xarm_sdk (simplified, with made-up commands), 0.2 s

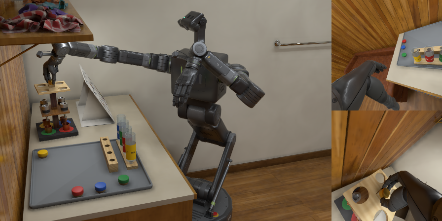R 556 -588 1110, 0 0 -100, -24 -97 0, 26, tips 14 26 124, 25 66 126, 6 67 126, -10 43 56, -22 42 51. L 499 149 1135, 0 0 -100, -100 0 0, 96, tips 15 12 123, 21 -106 124, 4 -106 125, -13 -107 122, -28 -104 102. Base. Camera 1766 796 1665, -80 -46 -38, -50 86 1
right.set_servo_cartesian([555.8, -588.0, 1109.5, 179.8, 0.2, -14.1])
right.set_gripper_position(226)
right.move_thumb(14.2, 25.5, 124.5)
right.move_index(24.7, 65.6, 125.6)
right.move_middle(6.3, 66.6, 125.6)
right.move_ring(-10.0, 42.7, 55.9)
right.move_little(-21.9, 41.6, 51.0)
left.set_servo_cartesian([499.1, 148.7, 1135.0, 179.7, 0.0, -89.9])
left.set_gripper_position(850)
left.move_thumb(15.1, 12.0, 123.1)
left.move_index(21.1, -105.7, 124.2)
left.move_middle(4.0, -106.2, 125.3)
left.move_ring(-12.5, -106.9, 121.5)
left.move_little(-28.1, -104.4, 102.2)
base.move(0.0, 0.0, 0.0)

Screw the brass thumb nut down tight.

right.set_servo_cartesian([556.1, -587.3, 1109.9, 179.9, 0.2, -5.1])
right.set_gripper_position(256)
right.move_thumb(14.1, 24.1, 124.5)
right.move_index(24.7, 67.6, 125.6)
right.move_middle(6.3, 67.7, 125.4)
right.move_ring(-10.1, 43.0, 55.8)
right.move_little(-21.5, 41.6, 50.9)
left.set_servo_cartesian([499.3, 148.6, 1134.8, 179.7, 0.1, -89.9])
